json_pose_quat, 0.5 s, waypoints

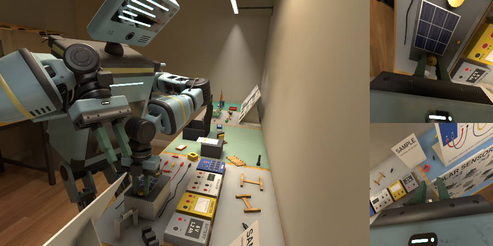R 450 -292 312, 56 -4 -83, -5 -100 1, 27. L 346 -128 93, -1 1 -100, 93 38 0, 24. Base. Camera 780 -551 505, -53 80 -29, 83 56 5
{"right": {"position": [0.450, -0.292, 0.312], "rotation": [0.015, 0.956, -0.024, 0.292], "gripper": 0.027}, "left": {"position": [0.346, -0.128, 0.093], "rotation": [0.005, -0.557, -0.831, -0.002], "gripper": 0.024}, "base": [0.000, 0.000, 0.000]}

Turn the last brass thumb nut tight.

{"left": {"position": [0.346, -0.128, 0.091], "rotation": [0.004, -0.647, -0.762, -0.002], "gripper": 0.000}}
